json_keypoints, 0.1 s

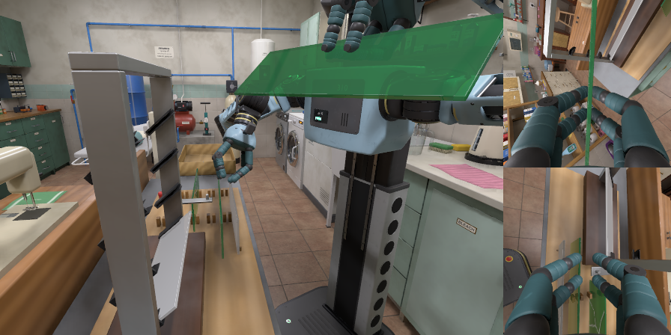R 455 -7 205, 49 27 -83, 86 -31 41, 14, tips 19 -15 131, 19 15 131, -19 15 131, -19 -15 131. L 442 323 473, 77 -5 -63, -63 -11 -77, 0, tips 18 11 129, 19 -3 129, -19 -4 129, -19 9 130. Base. Camera 711 578 431, -46 -83 -31, -87 49 0
{"right": {"points": [395.9, -39.6, 304.5, 440.4, -1.7, 198.3, 469.7, -12.1, 212.3], "thumb": [18.6, -15.0, 131.4], "index": [18.6, 15.3, 131.0], "middle": [-18.6, 15.0, 131.0], "ring": [-18.6, -14.9, 130.9]}, "left": {"points": [349.2, 328.3, 548.7, 435.6, 321.5, 465.1, 448.3, 323.6, 480.4], "thumb": [18.5, 10.6, 128.8], "index": [18.6, -3.4, 129.0], "middle": [-18.6, -4.3, 129.3], "ring": [-18.6, 9.4, 130.0]}, "base": [0.0, 0.0, 0.000]}

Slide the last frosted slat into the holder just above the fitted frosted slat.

{"right": {"points": [380.2, -89.0, 299.3, 405.8, -51.4, 187.0, 436.8, -63.0, 195.3], "index": [18.6, 15.3, 130.9], "middle": [-18.6, 15.5, 131.1], "ring": [-18.6, -14.8, 130.9]}, "left": {"points": [348.2, 327.9, 549.6, 434.7, 321.3, 466.0, 447.6, 323.4, 481.6], "thumb": [18.5, -15.6, 113.7], "index": [18.6, 35.5, 91.9], "middle": [-18.6, 36.6, 85.4], "ring": [-18.6, -34.6, 87.1]}}
